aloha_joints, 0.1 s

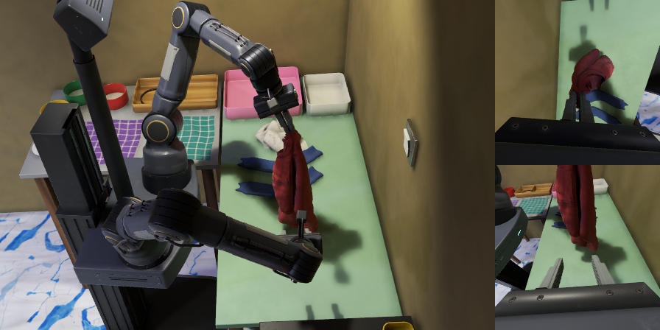R joints 21 37 11 86 28 75 -120, 488 -159 242, -11 83 -55, 99 14 0, 50. L joints 0 19 44 90 -42 77 -34, 460 78 406, 35 -1 -94, -93 -12 -35, 4. Torso joints 535. Base. Camera 527 -1093 1368, -12 72 -68, 99 11 -6
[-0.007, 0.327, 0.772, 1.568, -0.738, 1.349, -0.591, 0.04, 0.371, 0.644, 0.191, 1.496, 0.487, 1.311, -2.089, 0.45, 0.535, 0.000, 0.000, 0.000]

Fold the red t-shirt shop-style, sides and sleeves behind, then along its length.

[-0.026, 0.301, 0.776, 1.549, -0.753, 1.368, -0.593, 0.00, 0.437, 0.697, 0.220, 1.487, 0.549, 1.354, -2.156, 0.45, 0.535, 0.000, 0.000, -0.001]
